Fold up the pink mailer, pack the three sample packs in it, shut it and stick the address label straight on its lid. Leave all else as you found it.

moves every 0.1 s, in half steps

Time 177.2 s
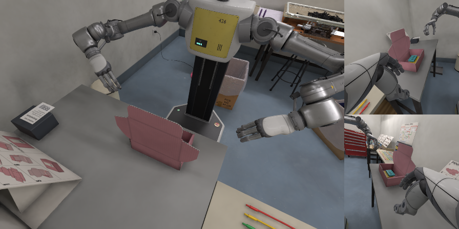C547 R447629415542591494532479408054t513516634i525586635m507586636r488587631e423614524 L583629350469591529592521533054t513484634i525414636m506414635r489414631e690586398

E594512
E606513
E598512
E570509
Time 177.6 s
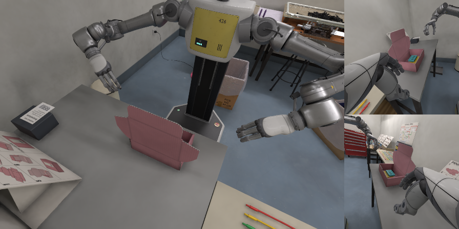C547 R447629415542591494532479408054t513516634i525586635m507586636r488587631e423614524 L583629350469591529592521533054t513484634i525414636m506414635r489414631e690586398

hold
hold
hold
hold
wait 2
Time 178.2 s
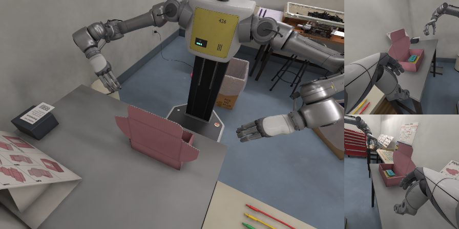C547 R447629415542591494532479408054t513516634i525586635m507586636r488587631e423614524 L583629350469591529592521533054t513484634i525414636m506414635r489414631e690586398

hold
Rt500498501i500502501
Rt499493501i500509501m500505500r500502501
Rt497484501i500514501m500513501r500509501
Rt497480499i500521499m500521500r500515500
Rt497481498i500515499m500521499r500519499
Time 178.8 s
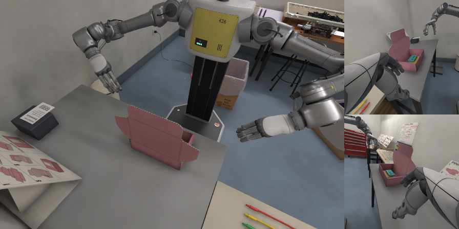C547 R447629415542591494532479408089t510498635i525605636m507603636r488598632e423614524 L583629350469591529592521533054t513484634i525414636m506414635r489414631e690586398

Rm500514499r500515499
Ri500505499r500510500
Rr500507500
Rt500501501i500501500r500501500 Lt500499500
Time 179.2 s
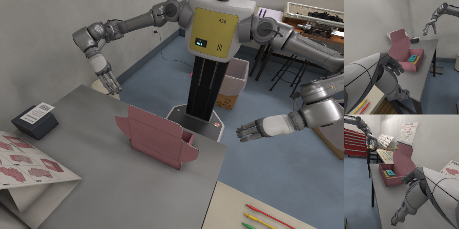C547 R447629415542591494532479408104t509490633i525613635m507613635r488612632e423614524 L583629350469591529592521533054t513484634i525414636m506414635r489414631e690586398

R512500497500504500500t501506501i500494501m500496500r500494500 L491492500500498500500t501496500i500504500m500504500r500504500
R525504488502508499500t502510501i500490501m500493500r500490500 L476484496501492502500t501493500i500507500m500507500r500507500
R546510471504516500500t502510501i500489500m500490500r500489500 L455472491504484503500t502490500i500510500m500510500r500505500
R570514457508524498500t501507500i500491499m500489500r500489500 L433460486505478506500t500495500i500503500m500501500r500505500
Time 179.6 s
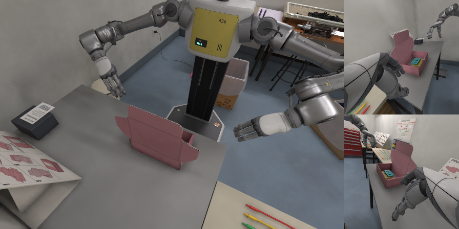C547 R454631410542591493524482404085t510501636i525601636m507604635r488601631e423615522 L576625348466590528589521541038t514476634i525422636m506422635r489420632e688585396

R585516450508528498500i500491499m500489500r500489500 L418452482505474506500t501484497i500508498m500504499r500505500
R589518446508530498500t500502498i500490500m500489500r500489500 L413448482505472506500t500501500i500502500m500502500r500503500
R591516445505530497500t501505499i500490500m500489500r500489500e529556428 L412448483504470509500t500501500i500501500m500501500r500503500
R592514447505530497500t501508500i500489500m500489500r500489500e540564418 L410448484504470509500t500493499i500505500m500503500r500501500
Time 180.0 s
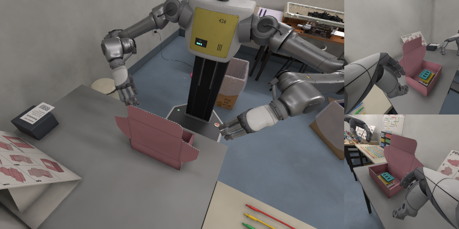C547 R470635399542590491505488401071t511504634i525590635m507592635r488589631e427623509 L559616344457587525579522557032t515473634i525425635m506424635r489424632e679586387

R592516447506530499500t502510500i500489500m500489500r500489500e548562410 L412448483503470507500t500501500i501500500m500501500
R591518445506530499500t502511500i500489500m500489500r500493500 L412448483503470507500t500495499i500503499m500502499
R592518447508530498500t502511500i500495500m500493500r500495500 L412448483504470509500t499506501i500497500m500500501
R590516447508530498500t502511500i500495500m500495500r500496500 L412448483506470508500
